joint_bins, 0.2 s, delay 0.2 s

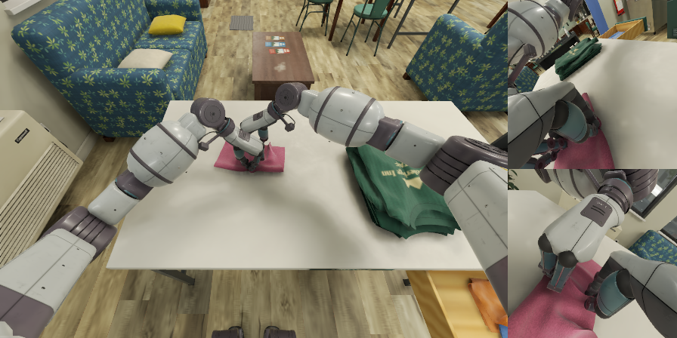R joints 84 33 -74 87 90 -56 -41, 723 2 823, 0 2 -100, 10 99 2, 0, tips 22 40 154, 31 60 154, 5 59 154. L joints 59 28 -42 100 74 -81 -49, 627 13 824, 0 -3 -100, 9 100 -3, 0, tips 20 -51 153, 30 -62 154, 5 -62 155. Torso joints 475. Base. Head 0 55. Camera 190 0 1425, 57 0 -82, 0 -100 0

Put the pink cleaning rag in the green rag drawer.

131 129 130 130 129 125 131 0 128 128 128 128 128 128 128 128 128 131 128 129 130 130 124 132 0 128 128 128 128 128 128 128 128 128 128 128 128 128 128 128
